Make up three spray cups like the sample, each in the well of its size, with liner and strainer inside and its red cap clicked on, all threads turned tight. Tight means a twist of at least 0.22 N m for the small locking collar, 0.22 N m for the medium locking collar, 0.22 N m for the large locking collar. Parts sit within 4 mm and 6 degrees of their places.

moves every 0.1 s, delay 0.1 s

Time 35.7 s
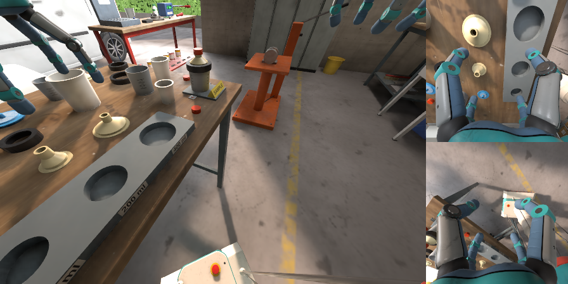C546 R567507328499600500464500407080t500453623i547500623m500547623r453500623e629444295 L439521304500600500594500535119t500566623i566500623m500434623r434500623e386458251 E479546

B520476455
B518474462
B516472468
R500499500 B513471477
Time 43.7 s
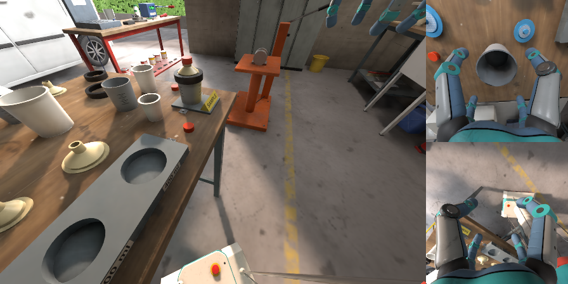C546 R567507329500600500464500407086t500450623i550500623m500550623r450500623e630444293 L381527228501600500593499536119t500566623i566500623m500434623r434500623e373439166 E479546

hold
hold
L500511500t500494500i496500500m500503500r504500500
L500523500t500486500i489500500m500511500r511500500
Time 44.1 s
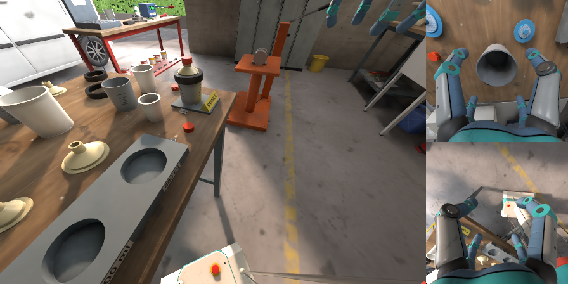C546 R567507329500600500464500407086t500450623i550500623m500550623r450500623e630444293 L380528228500600500593500536119t500566623i566500623m500434623r434500623e373439166 E479546

L500525500i489500500m500511500r511500500
L499518500i489500500m500511500r511500500
L500510499t500496500i489500500m500511500r511500500
L501504499t500497500i490500500m500510500r510500500
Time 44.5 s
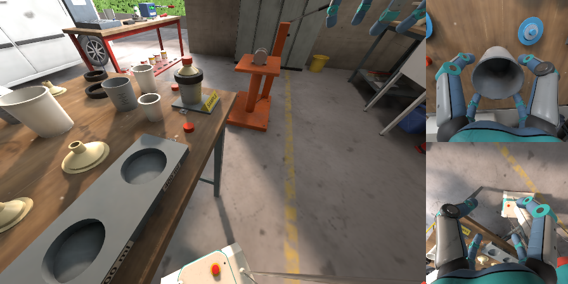C546 R567507329500600500464500407086t500450623i550500623m500550623r450500623e630444293 L380537228501600500593500536093t500552623i553500623m500446623r447500623e370442170 E479546

Lt500496500i496500500m500504500r504500500
Lt500494500i501500500m500499500r499500500
Lt500502501i494500500m500506500r506500500
Lt500498501i486500499m500514499r514500499
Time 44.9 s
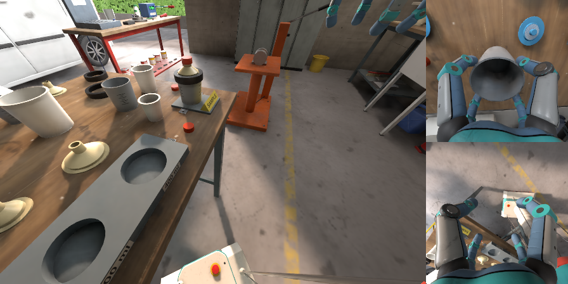C546 R567507329500600500464500407086t500450623i550500623m500550623r450500623e630444293 L380538229500600500593500536086t500549623i550500623m500450623r450500623e370442171 E479546

Lt500495500i481500498m500519498r519500498
L500494500t500493500i483500498m500516498r517500498
L501488501
L505482507
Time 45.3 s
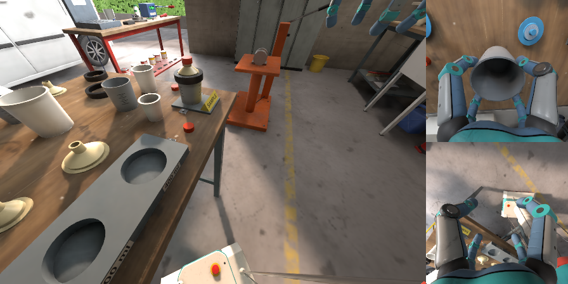C546 R567507329500600500464500407086t500450623i550500623m500550623r450500623e630444293 L380537229500600500593500536083t500550624i548500623m500453623r452500623e370442171 E479546

L510477514
L519476525500500501500
L527479535
L534483543
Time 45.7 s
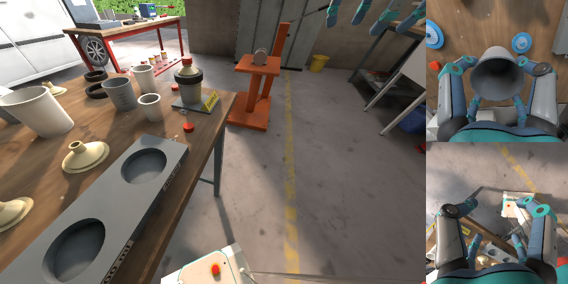C546 R567507329500600500464500407086t500450623i550500623m500550623r450500623e630444293 L385529235500600500593500536083t500550624i548500623m500453623r452500623e369442173 E479546

L540486548
L544489548e489516569
L546491546e497512572
L549493544
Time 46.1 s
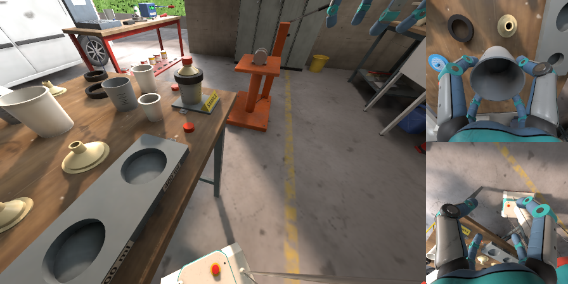C546 R567507329500600500464500407086t500450623i550500623m500550623r450500623e630444293 L404523257500600500593500536083t500550624i548500623m500453623r452500623e363449197 E479546

L551495541
L554496539
L556497536
L559498532e534506564
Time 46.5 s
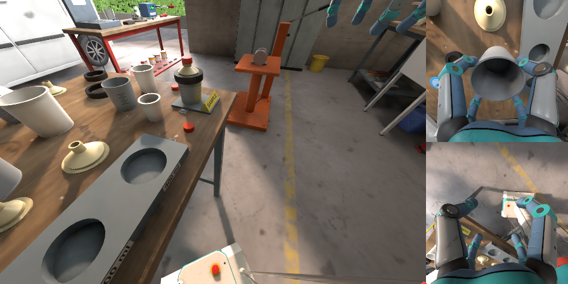C546 R567507329500600500464500407086t500450623i550500623m500550623r450500623e630444293 L426521275500600500593500536083t500550624i548500623m500453623r452500623e368455228 E479546

L560499528
L561502523
L561504519
L554508513
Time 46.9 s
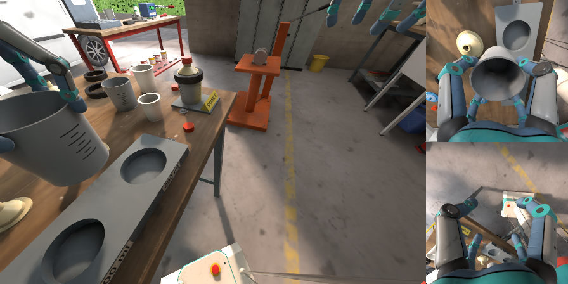C546 R567507329500600500464500407086t500450623i550500623m500550623r450500623e630444293 L451522286500600500593500536083t500550624i548500623m500453623r452500623e384458254 E479546

L543511508
L526513504
L512514501
L503511499
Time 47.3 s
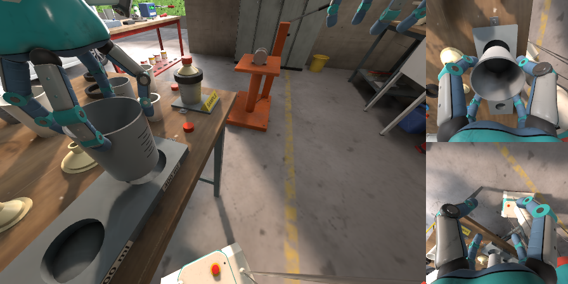C546 R567507329500600500464500407086t500450623i550500623m500550623r450500623e630444293 L467527290500600500593500536083t500550624i548500623m500453623r452500623e399462266 E479546

L500505499
hold
L500499499
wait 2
L500499500
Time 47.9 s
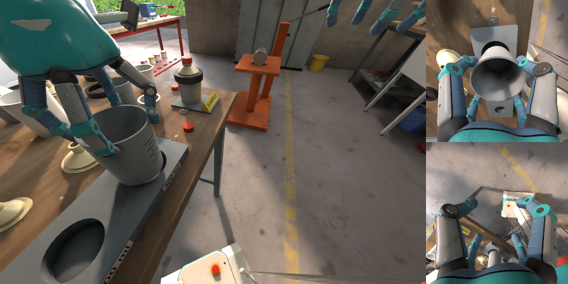C546 R567507329500600500464500407086t500450623i550500623m500550623r450500623e630444293 L467530290500600500593500536083t500550624i548500623m500453623r452500623e400464266 E479546

L500500502
L501500503
L501500503
L500501503
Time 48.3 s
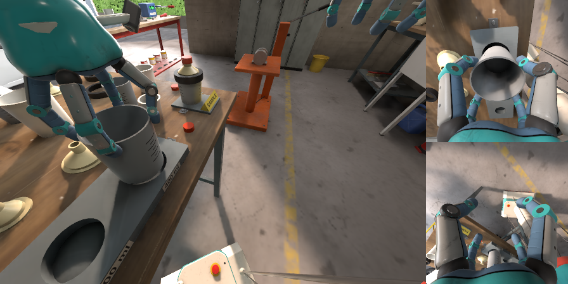C546 R567507329500600500464500407086t500450623i550500623m500550623r450500623e630444293 L467530291500600500593500536083t500550624i548500623m500453623r452500623e401465266 E479546

L500501502
L500501502
L501503501
L501504499
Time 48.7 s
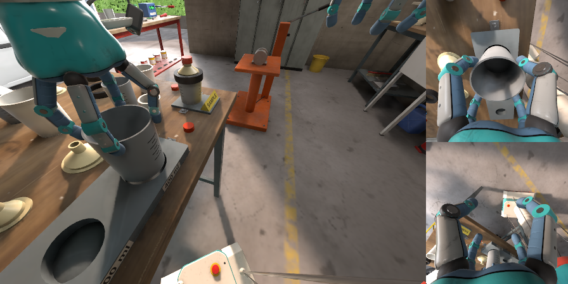C546 R567507329500600500464500407086t500450623i550500623m500550623r450500623e630444293 L467531292500600500593500536083t500550624i548500623m500453623r452500623e401465267 E479546

L500504499
L500505499
L500505499
L500504499
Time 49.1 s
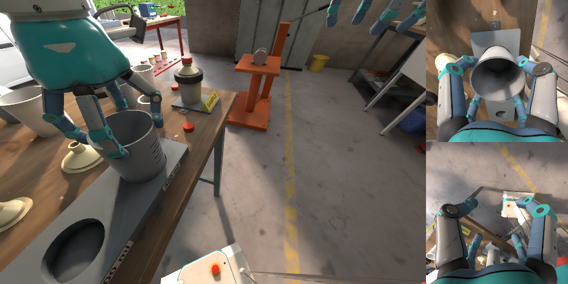C546 R567507329500600500464500407086t500450623i550500623m500550623r450500623e630444293 L467534292500600500593500536083t500550624i548500623m500453623r452500623e401467267 E479546

L500504499
L500504499
L500504500
L501504500
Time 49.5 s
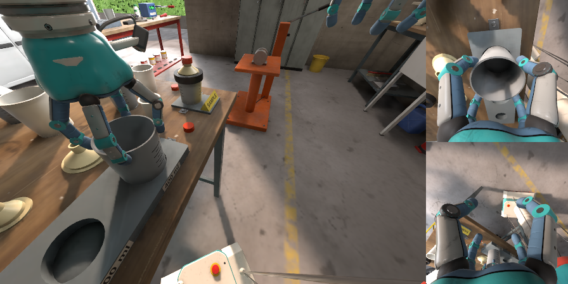C546 R567507329500600500464500407086t500450623i550500623m500550623r450500623e630444293 L467536292500600500593500536083t500550624i548500623m500453623r452500623e401468267 E479546

L501505499
L500498499
hold
hold
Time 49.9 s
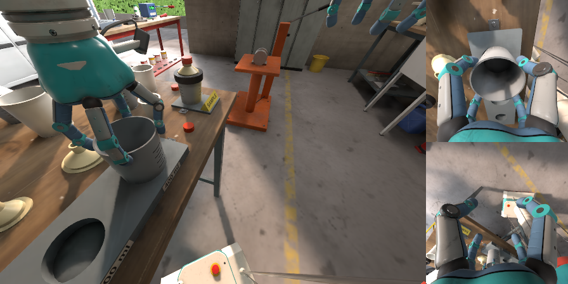C546 R567507329500600500464500407086t500450623i550500623m500550623r450500623e630444293 L467537292500600500593500536083t500550624i548500623m500453623r452500623e401469267 E479546

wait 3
Lt500496500i487500499m500512499r512500499
Lt500499500i496500500m500504500r504500500
Lt500501500i501500500m500499500r499500500
L500497499t500502500i502500500m500498500r498500500
L500494499t500503500i503500500m500497500r497500500
L500490500t500504500i504500500m500496500r496500500
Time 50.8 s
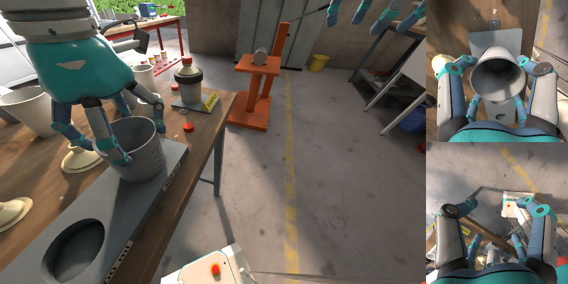C546 R567507329500600500464500407086t500450623i550500623m500550623r450500623e630444293 L467537292500600500593500536087t500551624i550500623m500451623r450500623e401469267 E479546

L495484502t500511500i512500500m500487500r488500500
L487480506
L471479513
L457480520
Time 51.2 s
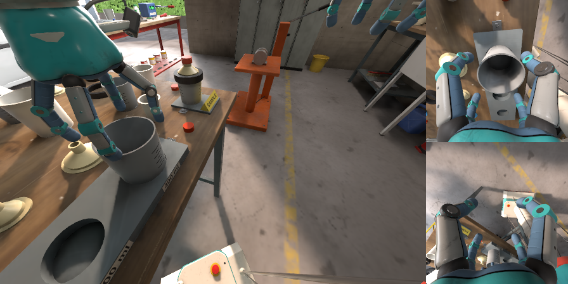C546 R567507329499600500464500407086t500450623i550500623m500550623r450500623e630444293 L465531293500600500593500536106t500561624i559500624m500441624r441500623e399465266 E479546

L449483523500500501500
L448487524t500500499
L448489525
L448491524
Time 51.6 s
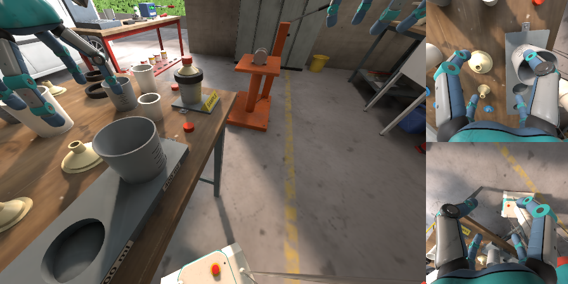C546 R567507329499600500464500407086t500450623i550500623m500550623r450500623e630444293 L444524303499600500593500536111t500563624i562500623m500438623r438500623e389461258 E479546

L447493524
L447494525
L447495525
L448497524
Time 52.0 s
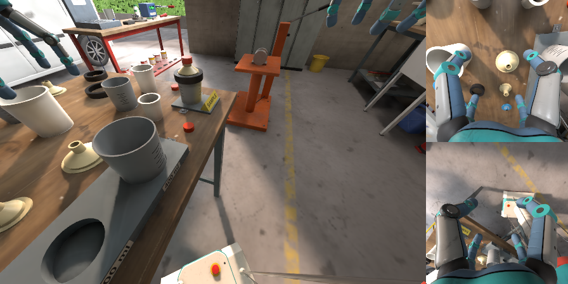C546 R567507329500600500464500407086t500450623i550500623m500550623r450500623e630444293 L421521314500600500593500536111t500563623i562500623m500438623r438500623e384460253 E479546

L452500522
L457504520
L469510514
L482514508
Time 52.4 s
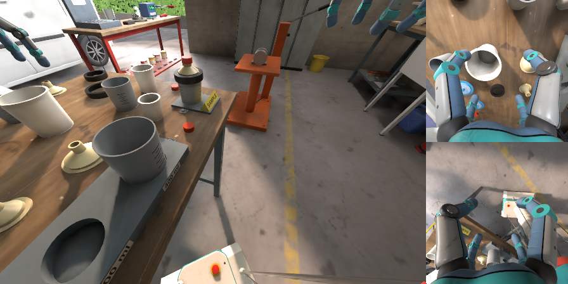C546 R567507329500600500464500407086t500450623i550500623m500550623r450500623e630444293 L401522323500600500593500536111t500563623i562500623m500438623r438500623e384462254 E479546

L492512503
L498507501
hold
L501500499
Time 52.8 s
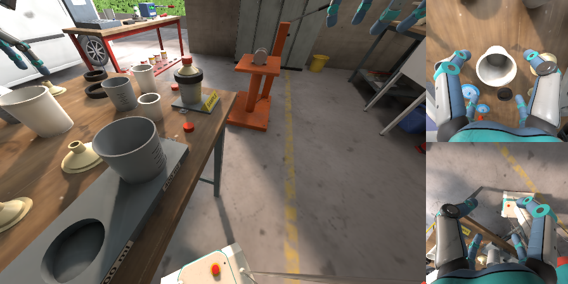C546 R567507329500600500464500407086t500450623i550500623m500550623r450500623e630444293 L396527326500600500593500536111t500563623i562500623m500438623r438500623e385465255 E479546

hold
hold
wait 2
L500498499
hold
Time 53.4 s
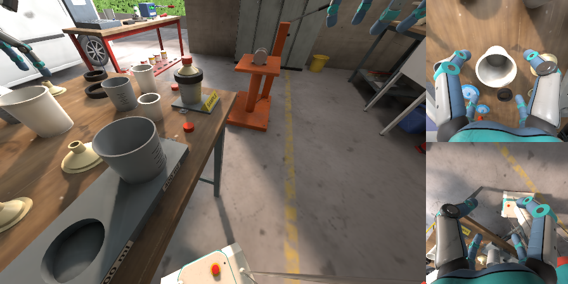C546 R567507329500600500464500407086t500450623i550500623m500550623r450500623e630444293 L396527326500600500593500536111t500563623i562500623m500438623r438500623e385465255 E479546

hold
L499510498t500495500i496500500m500503500r504500500
L498522497t500487500i488500500m500511500r512500500
L498525497m500511500r512500500
L499518499t500492500i489500500m500511500r512500500
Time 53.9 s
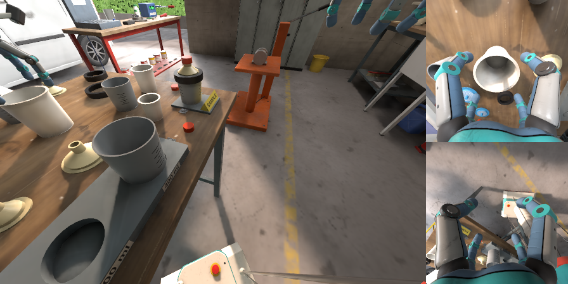C546 R567507329500600500464500407086t500450623i550500623m500550623r450500623e630444293 L395532325500600500593501536103t500557623i558500623m500441623r442500623e385467255 E479546

L501510499t500496500i488500500m500511500r512500500
L501504499t500496500i495500500m500510500r501500500
Lt500500501i499500500m500500499r501500500
Lt500502501i495500500m500503500r506500500
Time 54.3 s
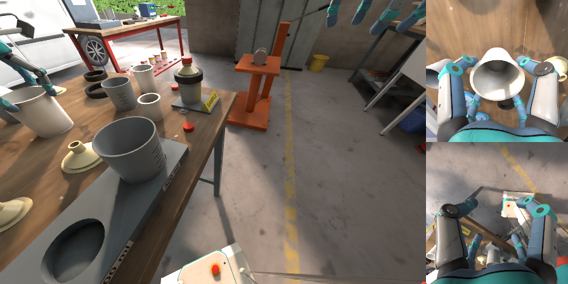C546 R567507329500600500464500407086t500450623i550500623m500550623r450500623e630444293 L395538325499600500593501536084t500550623i548500623m500453623r451500623e386470255 E479546

Lt500501501i494500500m500504500r509500500
Lt500497499i490500499m500510499r511500499
Lt500496499
L501494499
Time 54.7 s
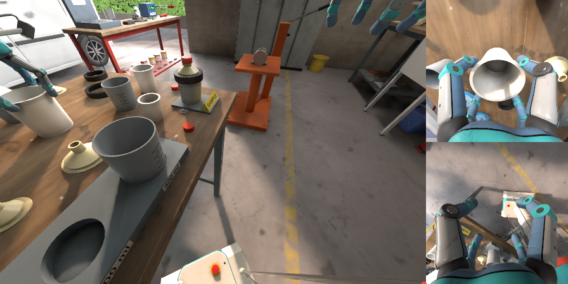C546 R567507329500600500464500407086t500450623i550500623m500550623r450500623e630444293 L395538325499600500593501536082t500550623i547500623m500455623r454500623e386470255 E479546

L502489499m500506500
L507482496
L514478492
L524474488m500507500
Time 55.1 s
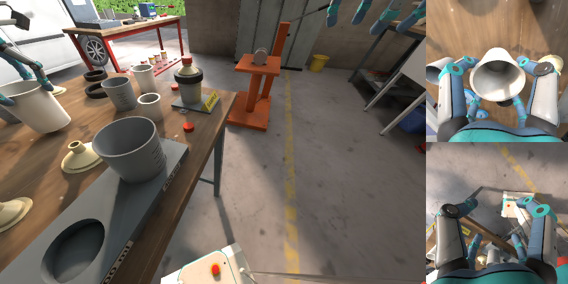C546 R567507329500600500464500407086t500450623i550500623m500550623r450500623e630444293 L397533324499600500593501536082t500550623i546500623m500455623r455500623e385468254 E479546

L533473483
L541471480
L546472477
L549472476
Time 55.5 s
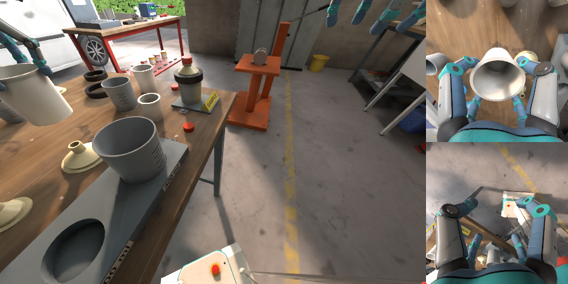C546 R567507329500600500464500407086t500450623i550500623m500550623r450500623e630444293 L412522317499600500593501536082t500550623i546500623m500455623r455500623e383462252 E479546

L550474476499500499500
L550475476e509482507
L550476475e511484509
L550478475e514486511
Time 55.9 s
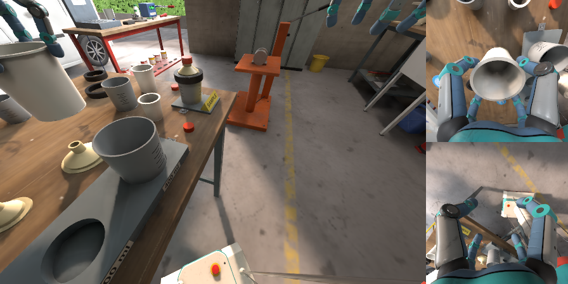C546 R567507329500600500464500407086t500450623i550500623m500550623r450500623e630444293 L433512307500600500593500536082t500550623i546500623m500455623r455500623e385455253 E479546

L551479475
L551482475
L551486475
L545496478
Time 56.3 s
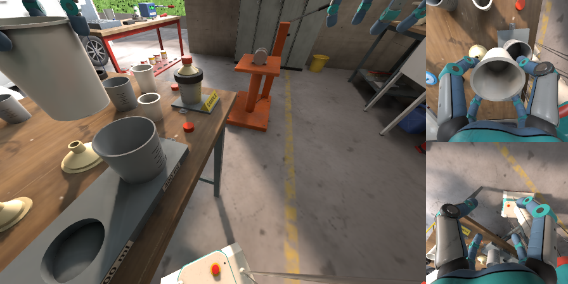C546 R567507329500600500464500407086t500450623i550500623m500550623r450500623e630444293 L455504297500600500593500536082t500550623i546500623m500455623r455500623e392449259 E479546

L534505483
L519512490
L507513496
L501509499
